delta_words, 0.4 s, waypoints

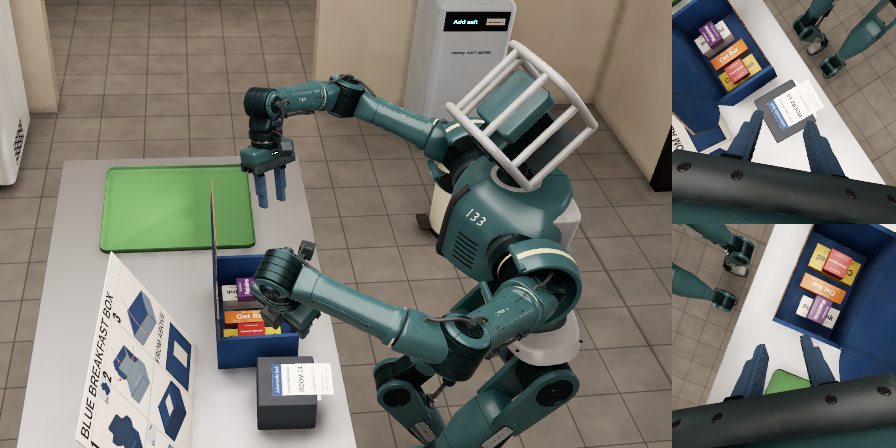R -56 1098 1434, 13 96 -26, -71 -9 -70, 39. L -2 1068 1045, 11 91 40, 79 16 -59, 48. Base. Camera 2171, 5 63 78, 100 -7 0

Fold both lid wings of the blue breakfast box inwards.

R left 62 up 29 away 42 tipnear 5 cw 19 tipright 6 close 7 L left 55 up 6 away 21 tipaway 2 ccw 24 tipright 5 close 14 B500500500
